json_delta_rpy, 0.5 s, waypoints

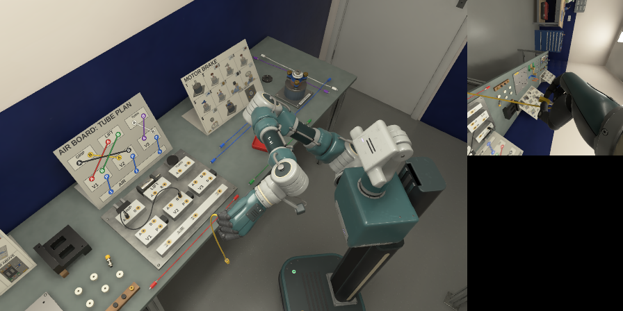R 505 97 1272, 70 -33 -63, 42 91 0, 2, tips 18 34 106, 18 56 108, 7 45 62, -10 43 56, -22 42 51. Base. Camera 515 523 2100, -6 -61 -79, -100 10 0

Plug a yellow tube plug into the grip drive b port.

{"arm": {"position": {"x": -0.8, "y": -0.2, "z": 0.4}, "grip": 0.00, "thumb": {"thumb_x": 0.1, "thumb_y": 7.1, "thumb_z": -3.1}, "index": {"index_x": 1.2, "index_y": -7.0, "index_z": -3.7}, "middle": {"middle_x": 0.0, "middle_y": 0.1, "middle_z": 0.0}, "ring": {"ring_x": -0.1, "ring_y": -0.4, "ring_z": 0.0}, "little": {"little_x": 0.3, "little_y": 0.0, "little_z": 0.0}}, "base": {"forward": 0.4, "left": 0.4, "turn_left": 0.0}}
